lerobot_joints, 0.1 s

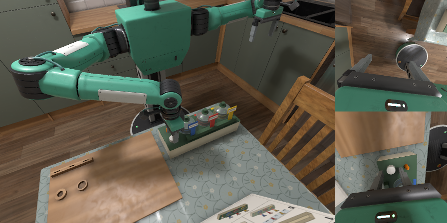R joints 104 37 -109 109 -82 77 -21, 542 -147 100, -1 0 -100, -100 1 1, 45. L joints 96 91 -62 129 112 -116 42, 338 442 285, 0 1 -100, 0 -100 -1, 110. Torso joints 518. Camera 913 -303 635, -66 26 -71, 42 91 -6
{"right_j1.pos": 103.8, "right_j2.pos": 37.4, "right_j3.pos": -108.5, "right_j4.pos": 108.7, "right_j5.pos": -82.3, "right_j6.pos": 77.1, "right_j7.pos": -20.6, "right_grip.pos": 41, "left_j1.pos": 95.5, "left_j2.pos": 91.2, "left_j3.pos": -61.9, "left_j4.pos": 128.8, "left_j5.pos": 111.9, "left_j6.pos": -115.6, "left_j7.pos": 42.5, "left_grip.pos": 100, "t1.pos": 517.7}

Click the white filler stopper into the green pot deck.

{"right_j1.pos": 107.9, "right_j2.pos": 37.4, "right_j3.pos": -107.3, "right_j4.pos": 108.6, "right_j5.pos": -78.1, "right_j6.pos": 79.9, "right_j7.pos": -21.4, "right_grip.pos": 49, "left_j1.pos": 95.5, "left_j2.pos": 91.2, "left_j3.pos": -61.9, "left_j4.pos": 128.9, "left_j5.pos": 111.9, "left_j6.pos": -115.6, "left_j7.pos": 42.5, "left_grip.pos": 100, "t1.pos": 517.9}
